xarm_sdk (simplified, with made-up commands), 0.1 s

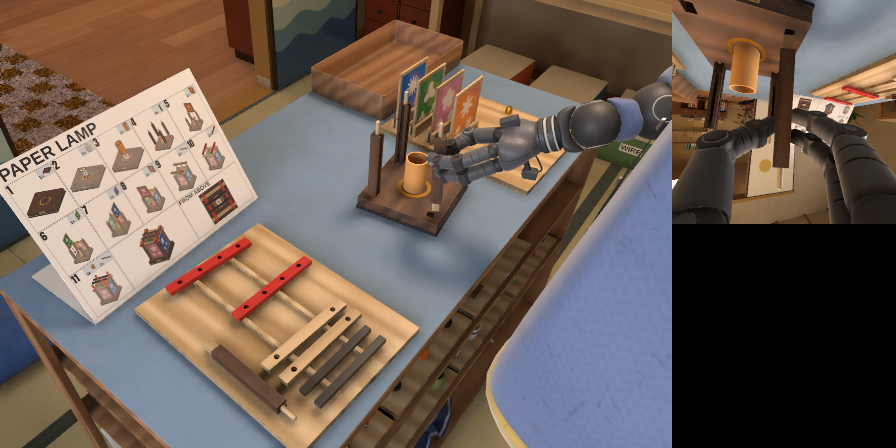R 609 -260 174, 72 52 -46, -59 81 -1, 13, tips 0 -19 176, 15 16 178, -15 16 178. Base. Camera 29 404 797, 60 -43 -68, -58 -81 0
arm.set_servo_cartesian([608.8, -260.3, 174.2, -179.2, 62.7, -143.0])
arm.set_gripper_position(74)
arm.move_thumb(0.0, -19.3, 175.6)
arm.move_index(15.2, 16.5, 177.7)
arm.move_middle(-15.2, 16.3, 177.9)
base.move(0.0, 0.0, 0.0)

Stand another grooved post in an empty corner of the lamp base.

arm.set_servo_cartesian([608.1, -259.3, 173.3, -179.3, 65.4, -151.1])
arm.set_gripper_position(0)
arm.move_thumb(0.0, 10.3, 160.5)
arm.move_index(15.2, -6.6, 167.5)
arm.move_middle(-15.2, -6.7, 166.9)
